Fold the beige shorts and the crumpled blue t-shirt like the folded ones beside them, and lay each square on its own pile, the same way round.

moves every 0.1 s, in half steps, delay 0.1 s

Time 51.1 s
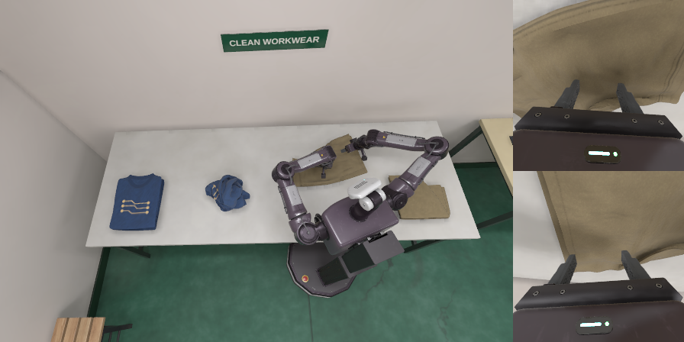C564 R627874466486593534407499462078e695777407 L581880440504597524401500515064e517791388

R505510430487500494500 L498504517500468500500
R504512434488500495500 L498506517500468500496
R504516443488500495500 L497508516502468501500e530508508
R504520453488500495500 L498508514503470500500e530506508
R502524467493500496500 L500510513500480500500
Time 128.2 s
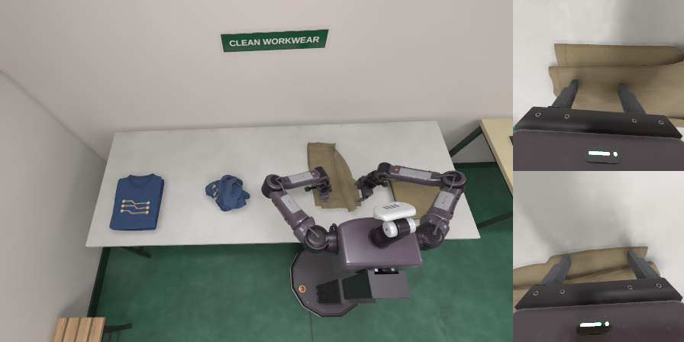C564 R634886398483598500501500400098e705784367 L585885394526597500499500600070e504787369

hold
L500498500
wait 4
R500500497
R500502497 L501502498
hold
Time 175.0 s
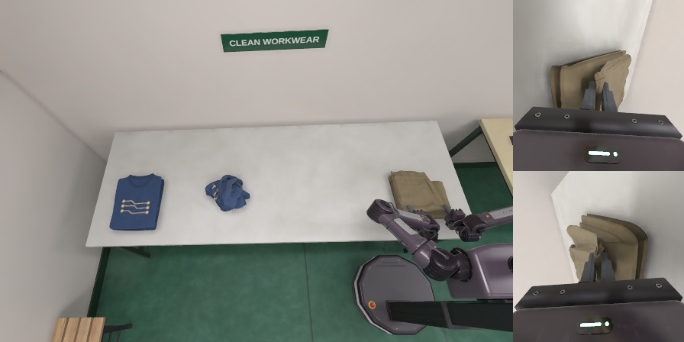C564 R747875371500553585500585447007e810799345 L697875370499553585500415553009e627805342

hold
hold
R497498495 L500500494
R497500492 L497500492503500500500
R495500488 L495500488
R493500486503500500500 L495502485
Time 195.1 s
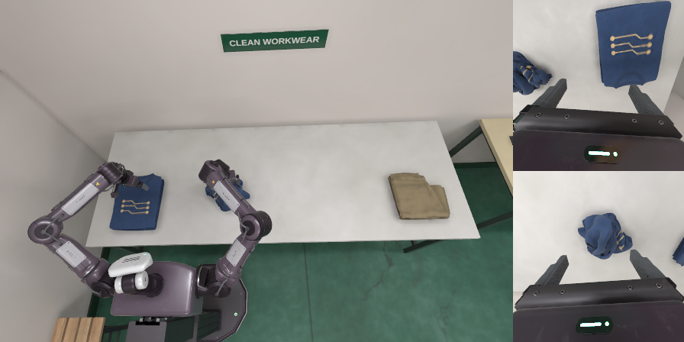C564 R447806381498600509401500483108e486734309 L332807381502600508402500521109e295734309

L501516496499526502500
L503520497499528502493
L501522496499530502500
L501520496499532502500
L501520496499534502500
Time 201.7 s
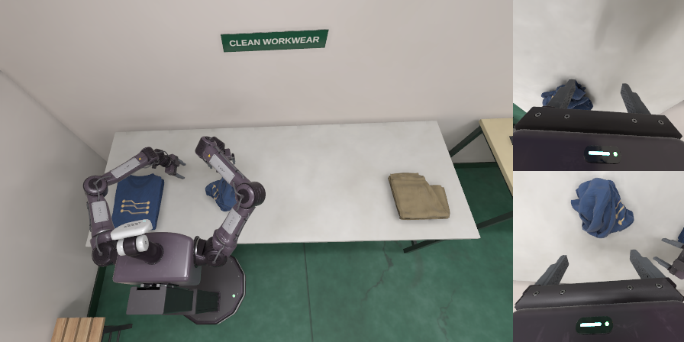C564 R441806409498600509402500481108e481733339 L372861428542591501497500600080e305771365

hold
hold
hold
hold
R494510498500496500500 L492494493
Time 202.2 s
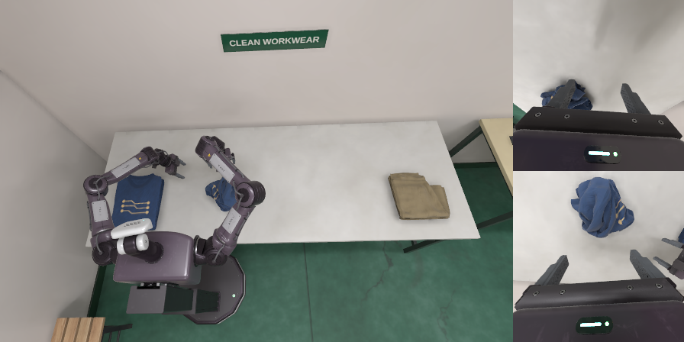C564 R440806410498600509402500482108e481733339 L372861429542591501497500600080e305771365

R486522498498492499497 L484488488500498497500
R479534497497488497500 L473480482501494496500
R473544495497482497500 L463474476501492496500
R467556495497478500500 L455468469501492496500
R463564497496476499490 L449464464500492494500
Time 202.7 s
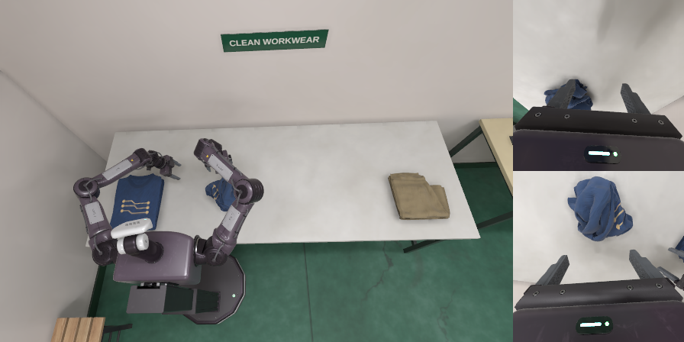C564 R436815410499600506405501470105e479736343 L365857425544590504493500600080e296769361

R463568497496474499500e469518536 L446462464500492494500
R463566497496474499495 L446466464500492494500
R466564497496474499500 L446466462500490494500
R467564495496474499497 L447466460501490496500e451490447
R469564497498478499500 L449466459501488496500
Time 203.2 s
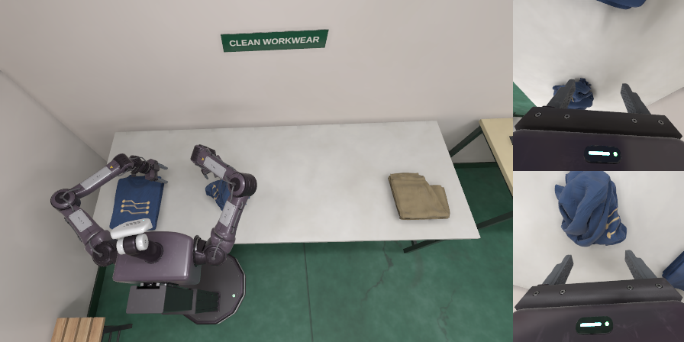C564 R425834410499600501415500447088e473741352 L350847415548587508484500599080e278767348

R470562501500482500497e479544537 L447466457501486496500
R472560499500484500500 L447468457501484496500
R473560501500486500497 L447470457501482496500
R475560502500488500500 L447470454501482496500
R476558500500486500496 L447470454501482496500
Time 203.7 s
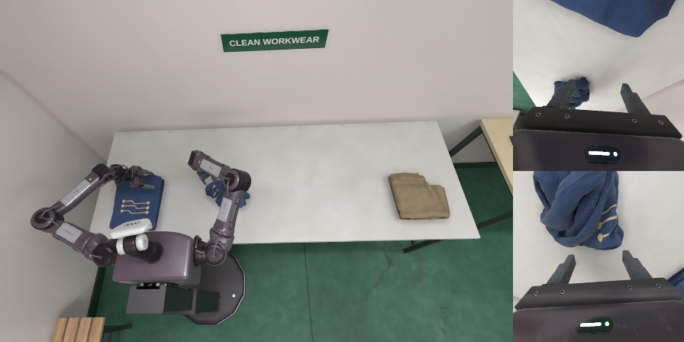C564 R417851410500600500425500434082e467751360 L335838403550585518468499595080e264769327

R476556500502486501500 L448470453501482496500
R477556502502486501500e480546523 L448472453500482497500
R482550503502488501500e479546521 L454476458500484497500
R486542501500490500497 L463480466500488497500
R489530501500494500500 L472484474500490497500
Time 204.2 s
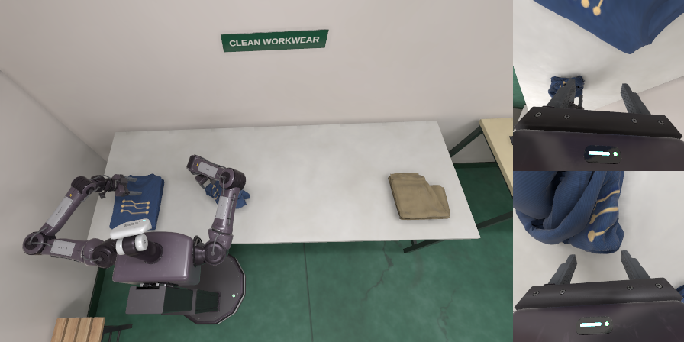C564 R410867411500600500434500425075e461761366 L320831391550582527453500588080e256778305

R493520499502496501500 L482488482
R498508499 L492494488500498500500
hold
R503498497500500500500
hold
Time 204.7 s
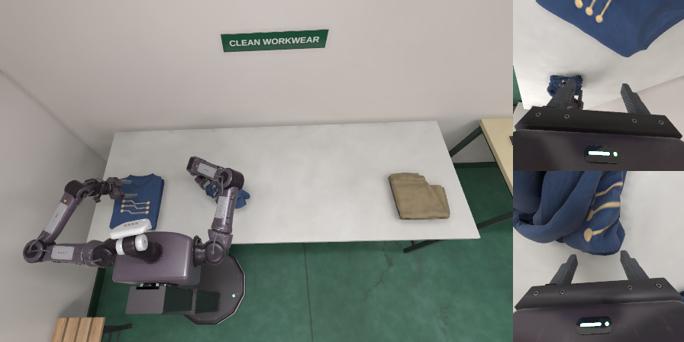C564 R408871411500600500436500423075e458764368 L317829388550582529450500586080e255782299

R501498498
hold
R501506498
R500516500
R500526500500500500503
R499534502
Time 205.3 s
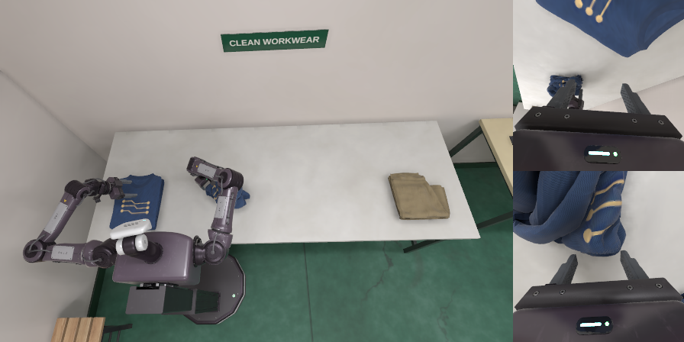C564 R408873412500600500436500423075e458766368 L317829388550582529450500586080e255782299

R499540502500500500504
R497540503
R499536502500500500505
R500528500e493530505
R500518500e497526503
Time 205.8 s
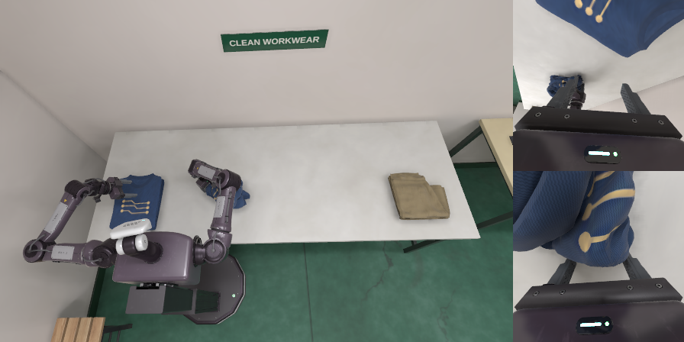C564 R407884413500600500436500423080e454773370 L317829388550582529450500586080e255782299

R501508498
hold
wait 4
R504498498
hold
hold
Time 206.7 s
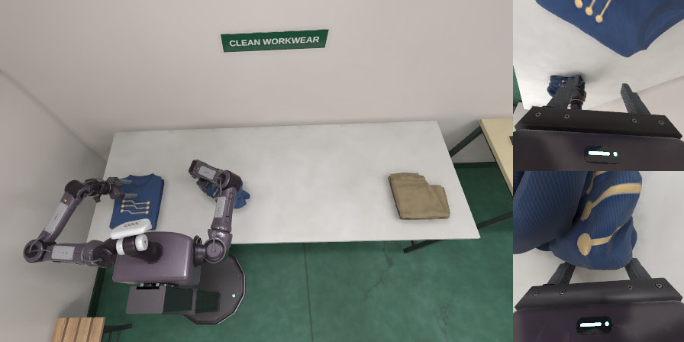C564 R407886413500600500436500423080e455776370 L317829388550582529450500586080e256783299

R503500497
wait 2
R501500498
R501502498
R503504497
R503504497
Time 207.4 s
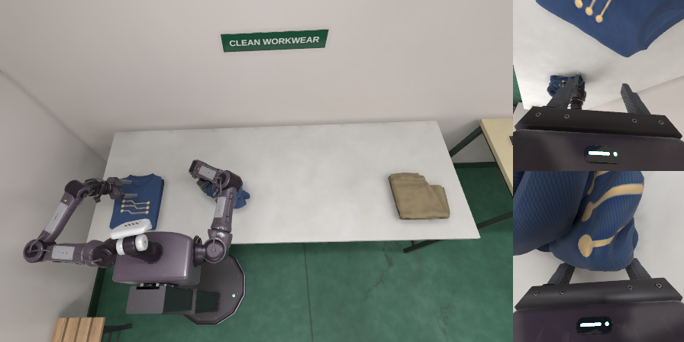C564 R407886413500600500436500423080e455776370 L317829388550582529450500586080e256783299

hold
R501500498500500500492
hold
hold
hold
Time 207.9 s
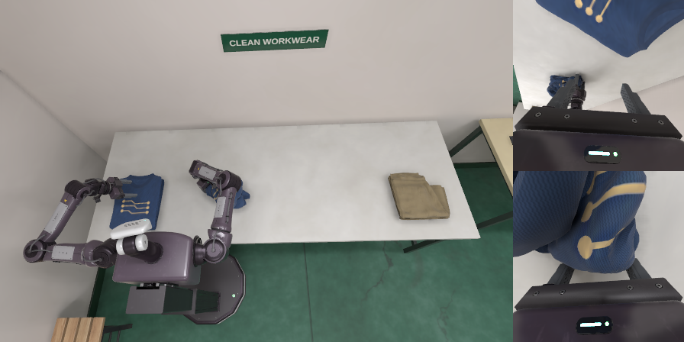C564 R407887413500600499436500423080e454777370 L317829388550582529450500586080e256783299

hold
R501500498
R501502498
R503504497
R503504497
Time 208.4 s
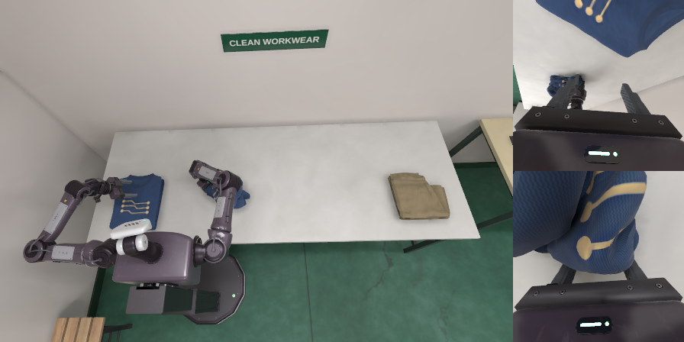C564 R407888413500600499436500423072e454777371 L317829388550582529450500586080e256783299

R503504497
hold
hold
R503504497
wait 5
R503502497
hold
hold
R503504497
hold
hold
R503502497
hold
hold
R503504497
hold
hold
R503502497
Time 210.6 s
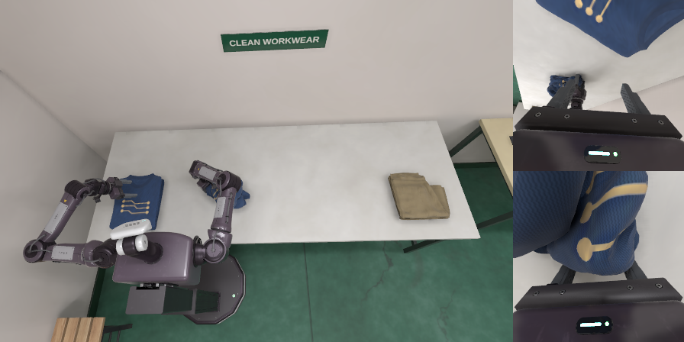C564 R407888413500600500436500423072e454778371 L317829388550582529450500586080e256783299

hold
R503504497
hold
hold
hold
R503502497
hold
R503504497
hold
hold
hold
hold
R503502497
hold
R503504497
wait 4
R503502497500500500490
hold
R503504497
hold
hold
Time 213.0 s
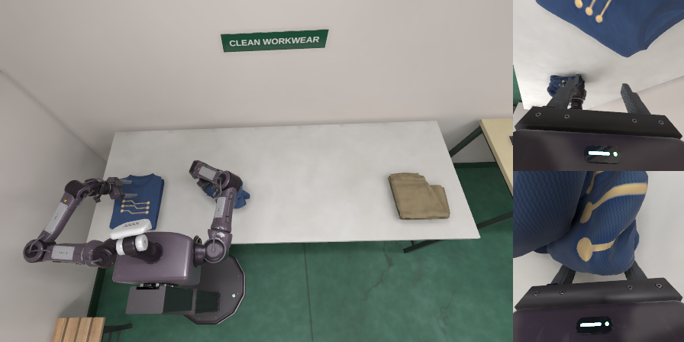C564 R407888413500600500436500423068e454778371 L317829388550582529450500586080e256783299

hold
R503502497500500500490
R503504497500500500490
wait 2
R503502497500500500490
R503502497500500500490
R503504497502500501490
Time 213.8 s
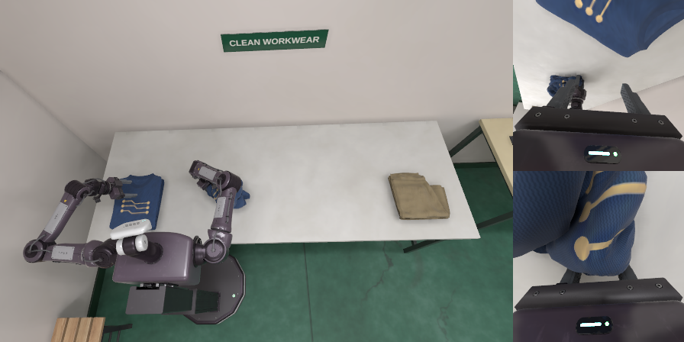C564 R407888413500600499436500423052e454778371 L317829388550582529450500586080e256783299

hold
R503504497500500500500
hold
R503502497500500500503
hold
R501504498500500500492
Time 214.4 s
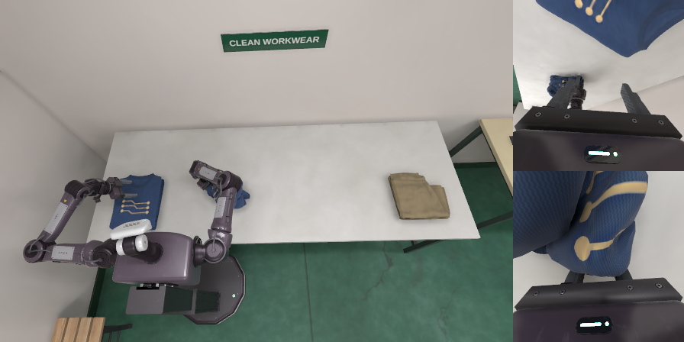C564 R407888413500600500436500423042e455778370 L317829388550582529450500586080e256783299

hold
R503504497500500500490
R503504497500500500490
hold
R503502497
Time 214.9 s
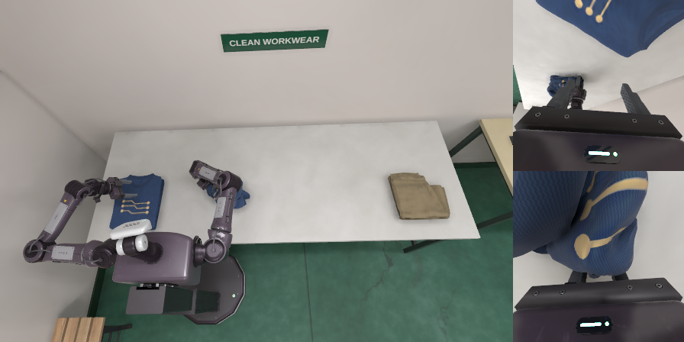C564 R407888413500600500436500423035e454778371 L317829388550582529450500586080e256783299

R503502497500500500490
R503504497500500500490
R503504497500500500490
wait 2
R503502497500500500503
R503504497500500500490
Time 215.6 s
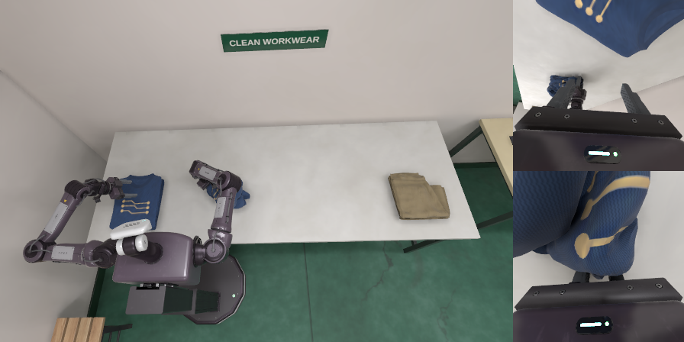C564 R407888413500600500436500423026e454778371 L317829388550582529450500586080e256783299

R503504497500500500490
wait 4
R503502497500500500490
R503504497500500500490
R503504497500500500490
hold
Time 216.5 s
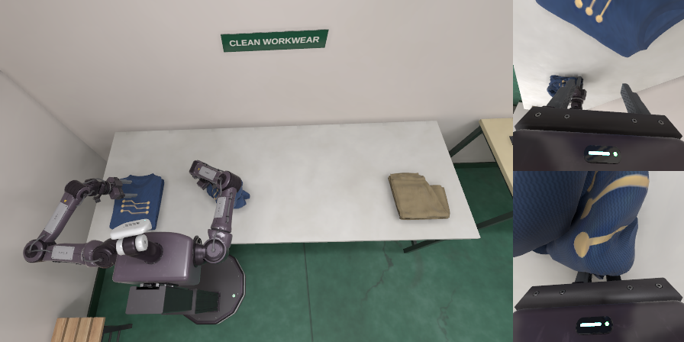C564 R407888413500600500436500423019e454778371 L317829388550582529450500586080e256783299

R503502497500500500491
R503502497500500500494
R501504496500500500494
R502504494500500500494
hold
R503502497
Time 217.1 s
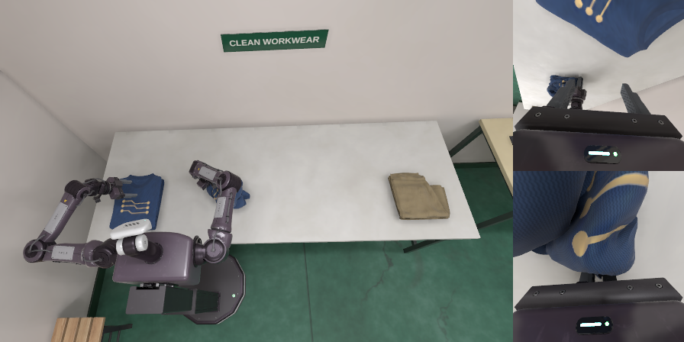C564 R407888413500600500437500423009e454778371 L317829388550582529450500586080e256783299

hold
R503504497
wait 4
R503492497
R503482497502502501500
R504470498
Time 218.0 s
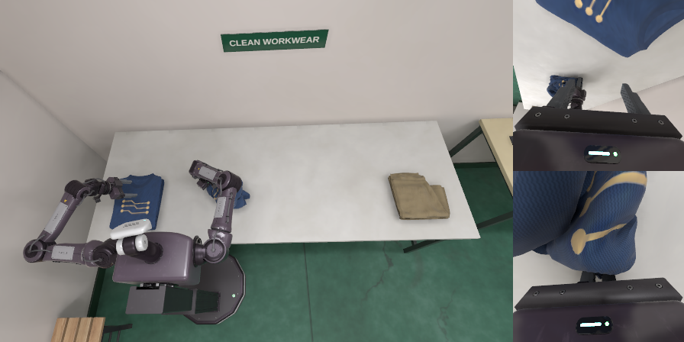C564 R407887413500600500436500423009e455777370 L317829388550582529450500586080e256783299

R504460498502502504500
R503448497502504504500
R504440498503504503500
R504432498502506504500
R507426498502506504500e516458487
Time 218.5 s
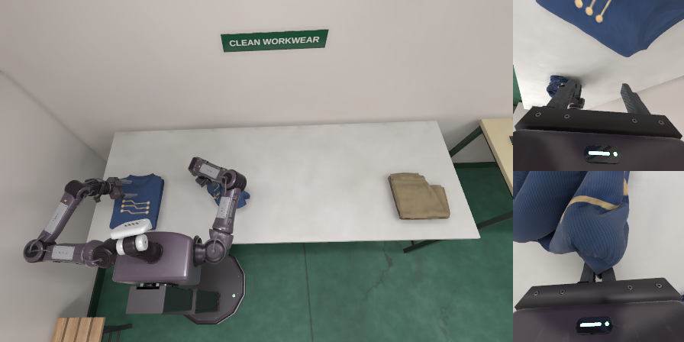C564 R408874413497600503434500425009e461771369 L317829388550582529450500586080e256783299

R508418497502506504500
R512414495505506504500
R514414493508508507500
R515414495509510508500
R519414493514510512500e550468464
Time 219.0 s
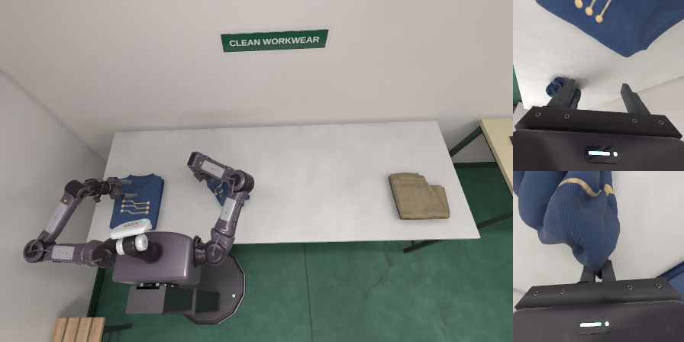C564 R410851412492599509429501430009e470759363 L317829388550582529450500586080e255783299

R522416493517512514500e559470456
R525416492520514514500
R526416491520514514500
R528416489518514513500
R530416489518514513500
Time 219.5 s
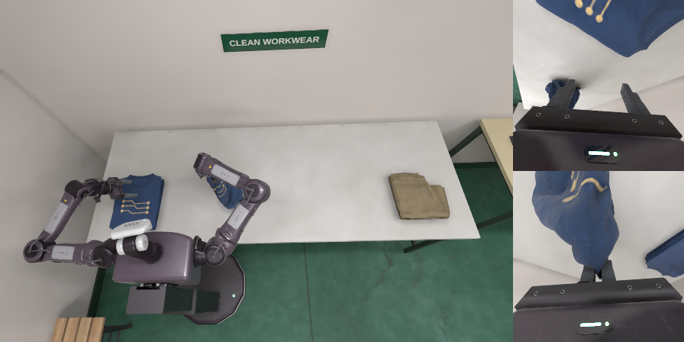C564 R417827411482595527421502439008e487752349 L317829388550582529450500586080e256782299

R529416488520514514500e548496444
R532418488520514514500e544498443
R532416488520514514500e541504446
R529416488520514514500e535506451 L501498498
R526414488518514513500e529506457
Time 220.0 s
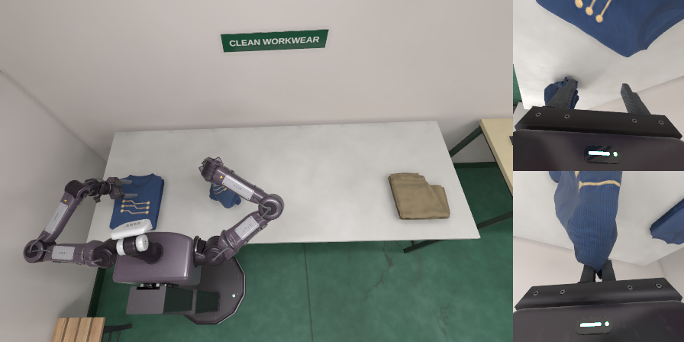C564 R425804408474584547413502450008e501752333 L317829388550582529450500586080e255783299

R525414490518512513500e524506460
R523414491521512513500e520506462
R522412493522510511500e516506466
R519410493523510510500e512502471
R516408493525510508500
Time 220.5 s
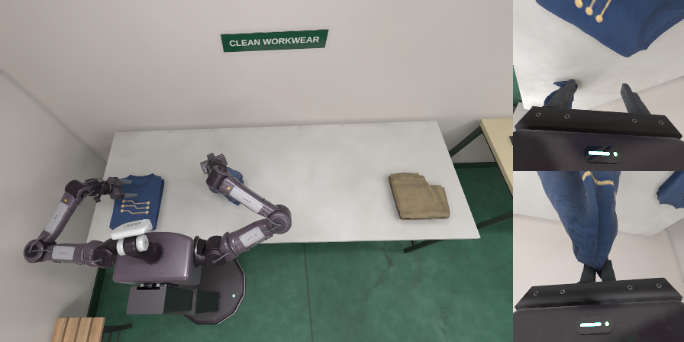C564 R431779406471570566408500460008e508754321 L317829388550582529450500586080e256783299

R515408492525510508500
R514408493523508510500
R512412495523508510500
R511418496522508508500
R510424495520508507500e498486487
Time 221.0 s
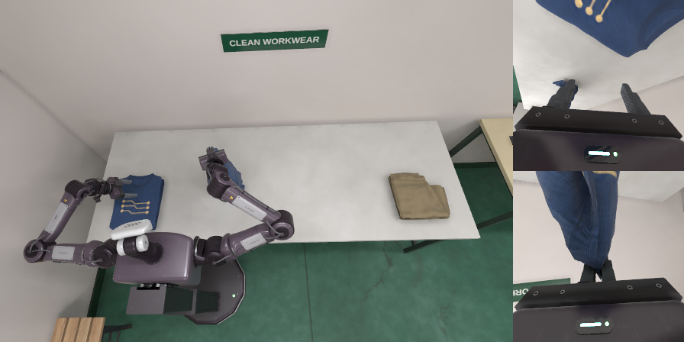C564 R435755405472550582406500467008e510755315 L317829388550582529450500586080e256783299

R507434495519508506500
R507444495515506505500
R505454497512504505500
R505464497510504503500
R504474495506504502500
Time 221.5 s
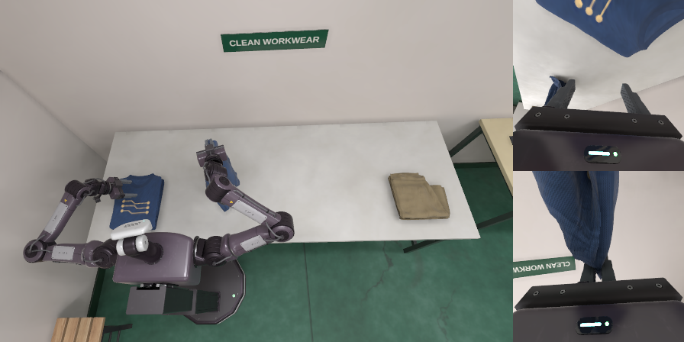C564 R436739404474536589404500472008e510752313 L317829388550582529450500586080e256782299

R503484497
R501494498502502501500
R501498496
hold
hold
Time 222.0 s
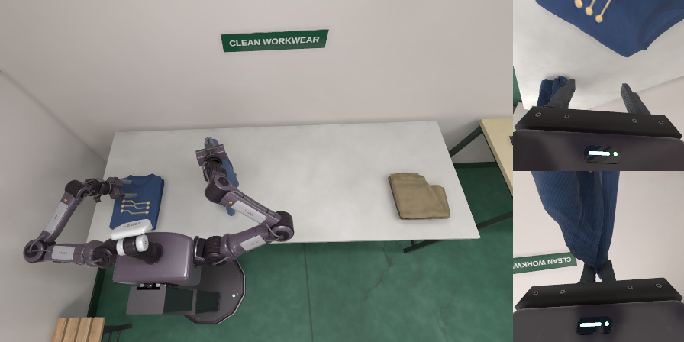C564 R437736404475534591404499473008e509752313 L317829388550582529450500586080e256782299

hold
hold
R501496498 L501496498
R501486498e500486500 L501486498e500486503
R501476496e500474500 L500476497e500474503
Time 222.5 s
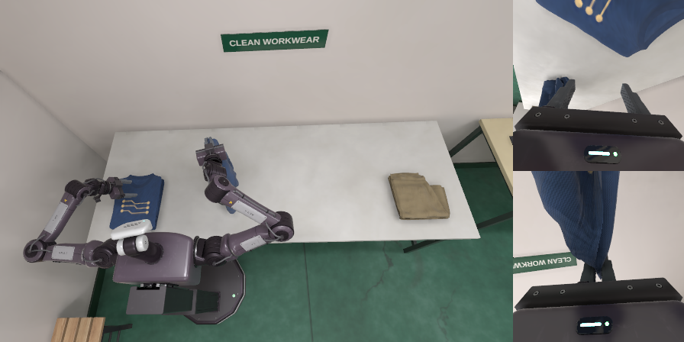C564 R437736404475534591404499473008e509751313 L317829388550582529450500586080e256782299

R501466496e500466500 L500466497e500464503
R503460497e499460502 L501458496e500460503
R503450497e497454503 L503450497e500456503
R501448498e496454505 L501448498e500456506
R500458497e497458503 L501458498e500458503
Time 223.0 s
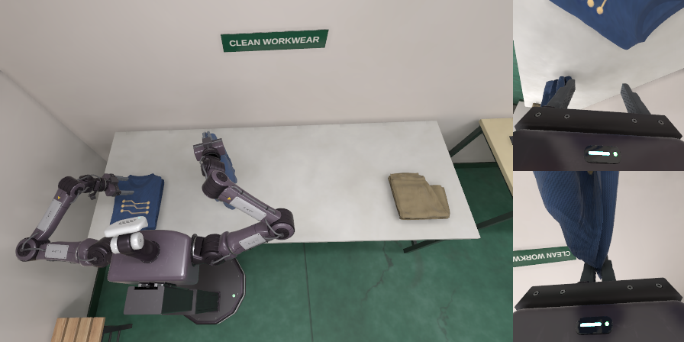C564 R437724404475534591404499473008e509742313 L317817388550582529450500586080e256773299

R500460497e499460502 L500460497e500458503
R503460497e500460500 L500460497e500458503
R503460497e500460500 L501460498e500458503
R501458496e499460502 L501458498e500458503
R501460496e500460503 L501460498e500460503
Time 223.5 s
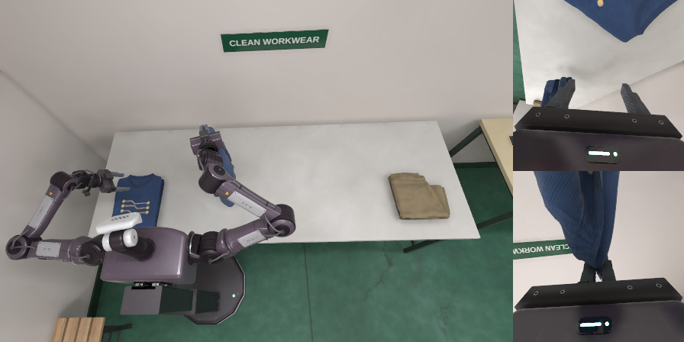C564 R437713404475534591404499473008e509730313 L317806388550582529450500586080e256762299

R501462496e500462503 L501464496e500460503
R501460498e500460503 L500460497e500460503
R501458498e499458502 L501458498e500458503
R501458496e499458502 L501458498e500458503
R501458496e499460502 L501460496e500458503
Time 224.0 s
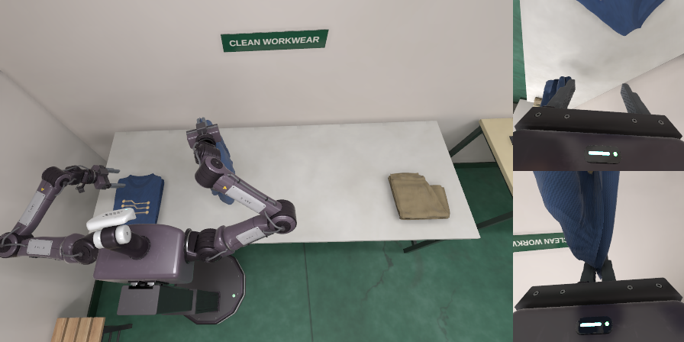C564 R437702404475534591404499473008e509719313 L317795389550582529450500586080e256751299

R503460497e499460502 L501460496e500460503
R503462497e500462503 L501462498e500460503
R501462496e500462503 L501462498e500460503
R501462496e499460502 L501460498e500460503
R501460496e499460502 L501460496e500460503
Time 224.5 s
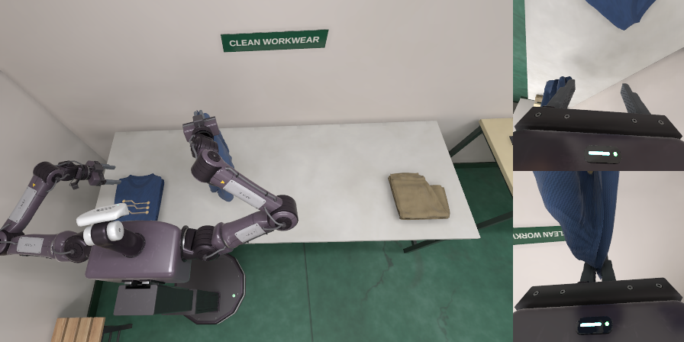C564 R437692404475534591404499473008e509708313 L317784389550582529450500586080e256740299

R501462496e502462501 L501464496e500460503
R503470497e503466500 L500470497e500462503
R503480497e503476500 L501480498e500472503
Re502490501 Le500486503
L500496497
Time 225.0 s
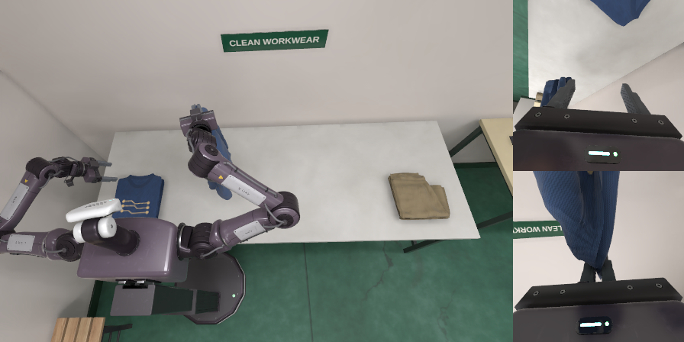C564 R437684404475534591404499473008e509699313 L317777388550582529450500586080e256730299

L500496497
hold
hold
hold
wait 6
L510506498501502498500
